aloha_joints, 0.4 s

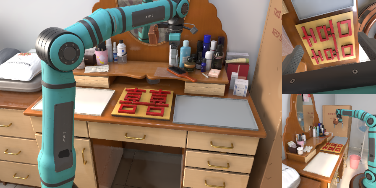R joints 40 6 83 0 91 -127, 560 -421 293, 0 0 -100, -100 6 0, 110. Camera -555 -416 696, 87 12 -48, 13 -99 -2
[0.702, 0.098, 1.450, 0.004, 1.591, -2.217, 1.00]

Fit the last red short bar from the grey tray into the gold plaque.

[0.703, 0.099, 1.445, 0.002, 1.596, -2.218, 1.00]
